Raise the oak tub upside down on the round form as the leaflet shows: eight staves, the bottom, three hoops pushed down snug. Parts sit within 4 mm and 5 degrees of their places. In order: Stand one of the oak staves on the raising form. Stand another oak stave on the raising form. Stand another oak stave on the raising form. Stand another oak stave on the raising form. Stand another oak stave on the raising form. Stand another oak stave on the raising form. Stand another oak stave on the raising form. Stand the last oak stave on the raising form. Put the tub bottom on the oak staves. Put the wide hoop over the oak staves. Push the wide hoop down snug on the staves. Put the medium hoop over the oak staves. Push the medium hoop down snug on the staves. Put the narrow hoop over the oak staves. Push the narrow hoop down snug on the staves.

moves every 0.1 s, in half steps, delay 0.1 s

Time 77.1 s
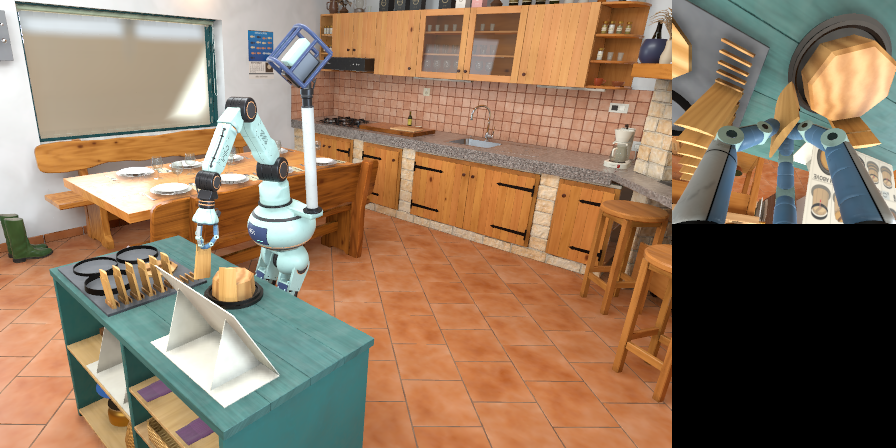C520 R381679667493599486579497438005t500486647i506506644m494506644e408559736

R524500476520422500500
R522500478520428498500
R518500482514446498500
R512500488508462498500
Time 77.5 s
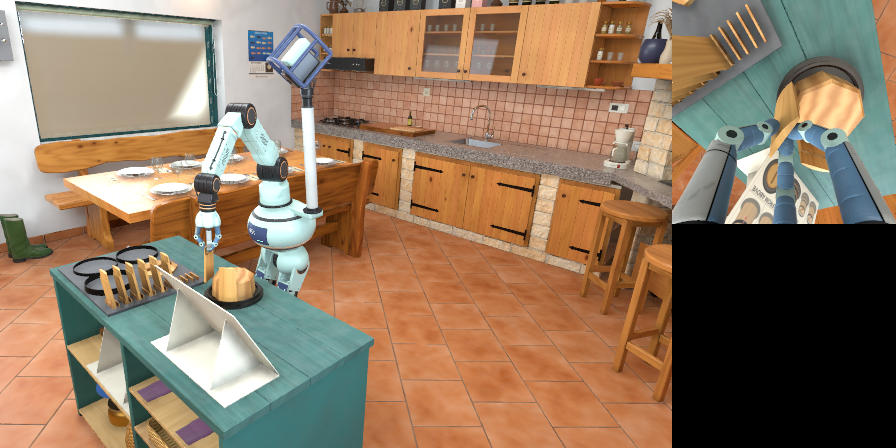C520 R386679662497600498599503485005t500486647i506506644m494506644e409564730

R504498496504482498500
R502500500t500517491i491490493m509489493
R500500500500500500500t500516492i489491492m512490492
hold
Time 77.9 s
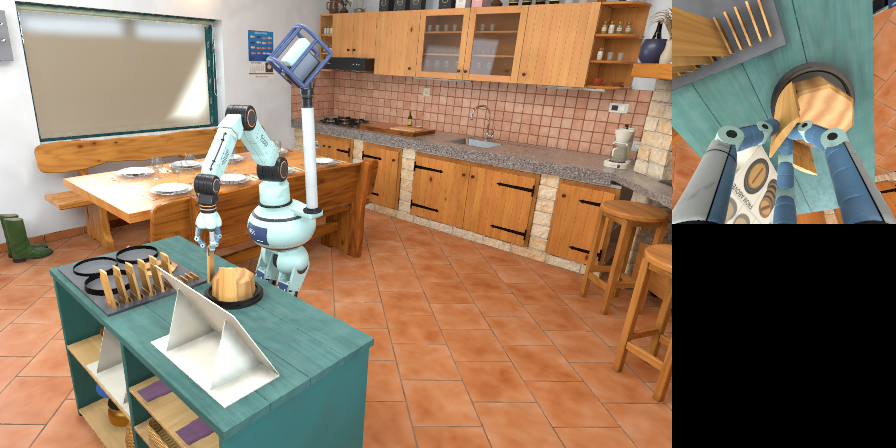C520 R387679662498600499600502494005t500486647i506506644m494506644e409565729

R500502500
R504516500498500502500
R508530500
R508536500498498502500
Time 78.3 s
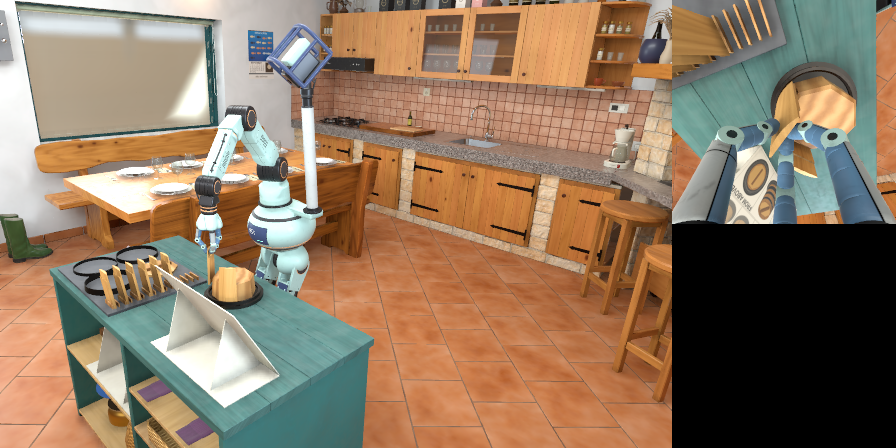C520 R387682662497600499600503494005t500486647i506506644m495506644e409566728

R508536500496500502500
R508532500498500502500
R506526502500500502500
R502518500
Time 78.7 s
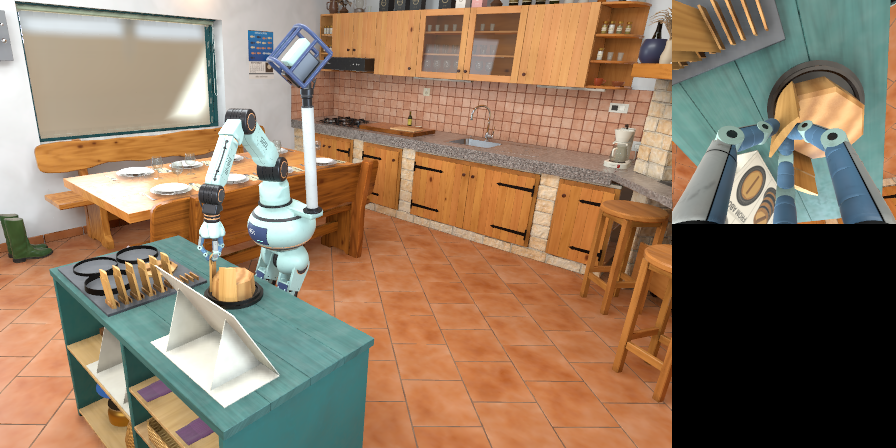C520 R389689662496600497600504494005t500486647i506506644m495506644e409568725

R500512500500500502500
R500506500
hold
hold
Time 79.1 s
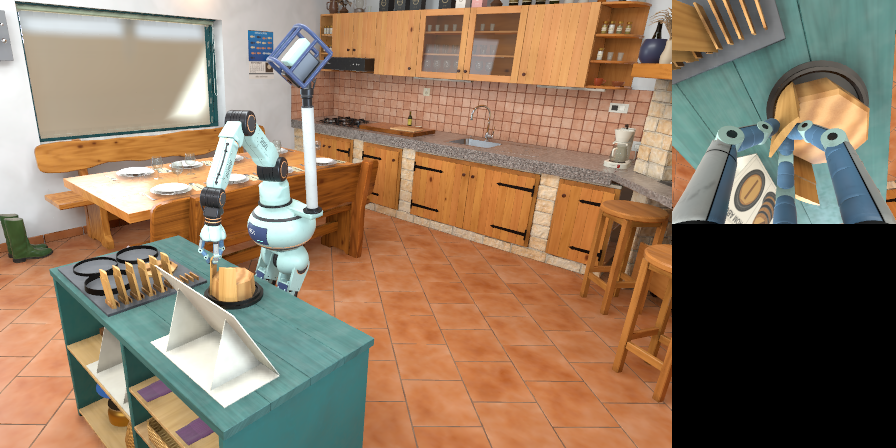C520 R389691662495600497600505494005t500486647i506506644m495506644e409569725

R500500500
Rt500511494i494494495m506493494
Rt500502497i503499500m497499499
Rt500496500i509503503m490503503
Rt500495500i511503503m489503503
Ri511503503m489503503
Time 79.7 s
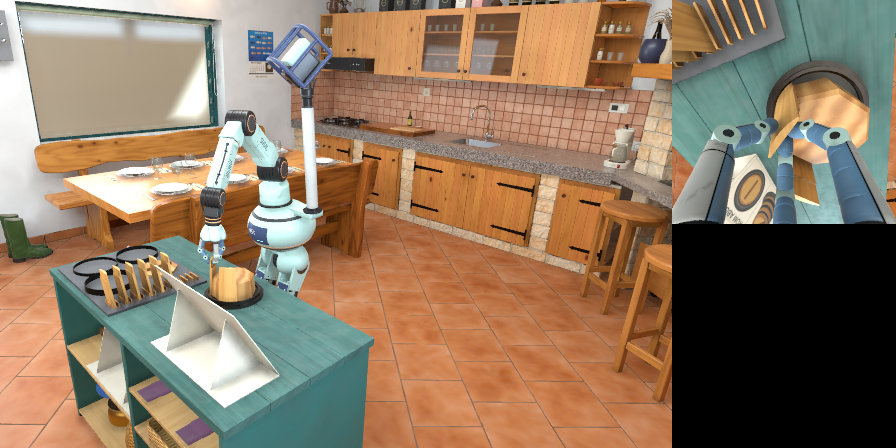C520 R389691662495600497600505494016t500482647i513508645m487508646e409569725

Ri505502501m495502501
Ri501501500m499501500
R500498500t500496500i503502500m497502500
R500490500
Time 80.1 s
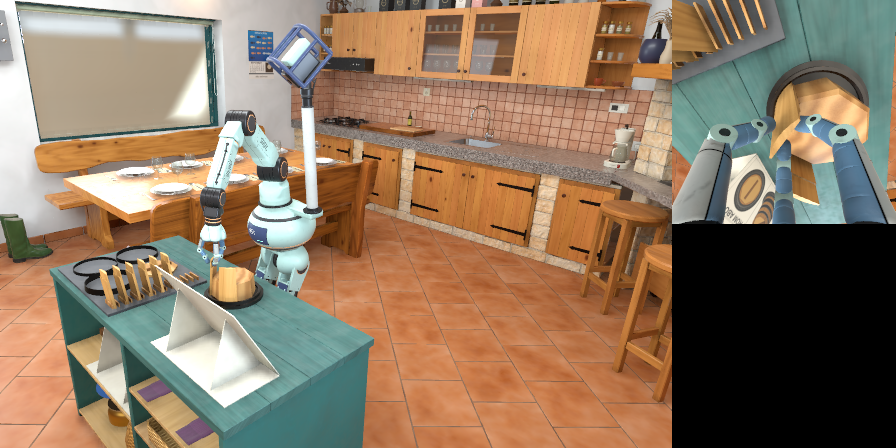C520 R389691662495600497600505494025t500480647i518510646m483510647e409569725

R500478500
R500462500
R498448500498504500500
R488452504492516502500
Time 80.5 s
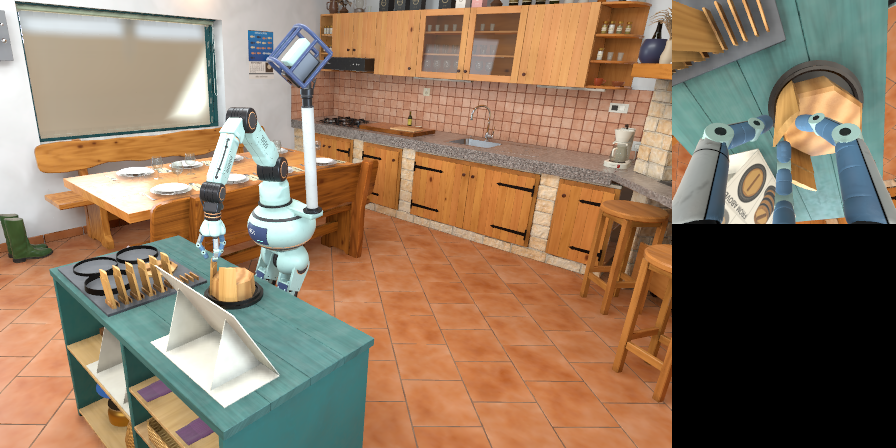C520 R389683662495600497600505493031t500477647i521512647m480512647e410565728

R476460506486532502500
R462476510478550500500
R450488511470566498500
R446496511468572496500
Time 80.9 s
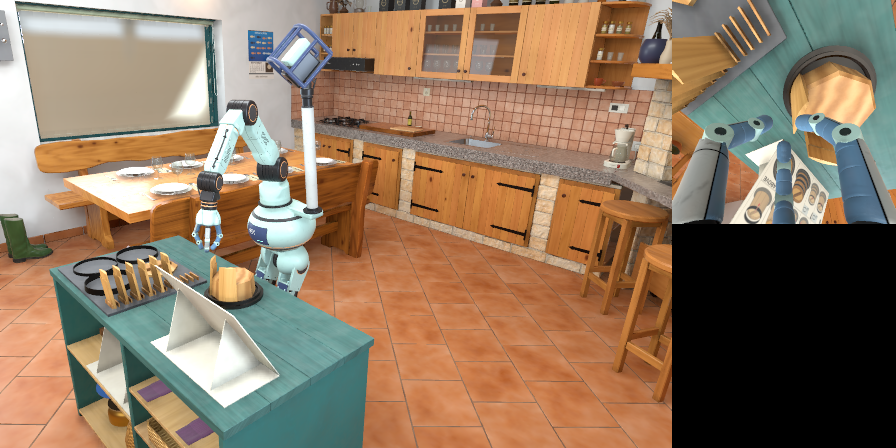C520 R381677663491598483590501457031t500477647i521512647m480512647e408559736

R444498511468574492500
R442498513472574488500
R442496511478574486500
R444498509486574486500
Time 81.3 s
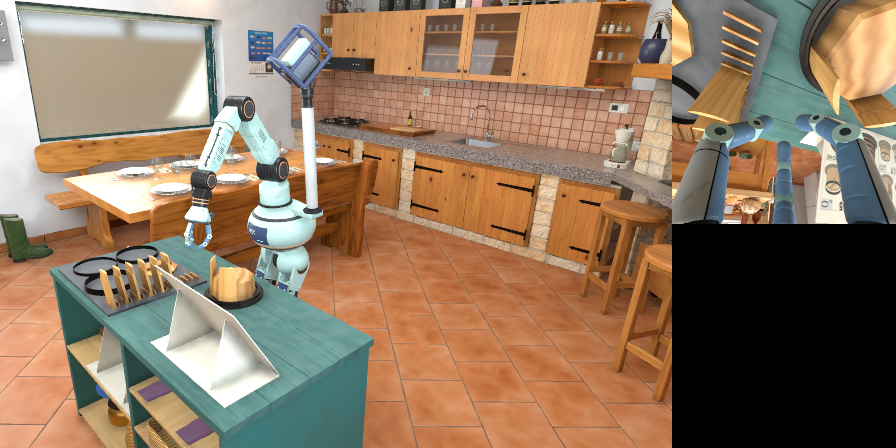C520 R368676665485594469552481417031t500477647i521512647m480512647e404557741

R444500509490572484500
R440498509490574482500
R440498509490576482500
R444504509490574484500
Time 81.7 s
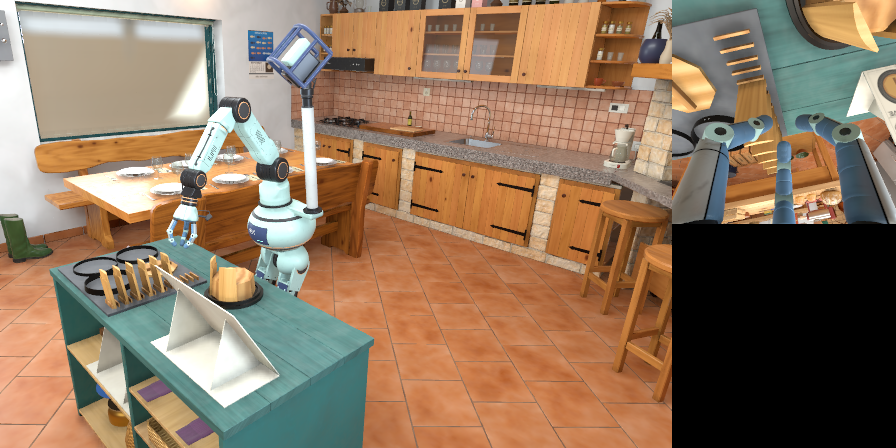C520 R355676668481594471497470405031t500477647i521512647m480512647e400559741

R446510509488572486500
R448516509488570488500
R452520509488566488500
R464516506490550492500
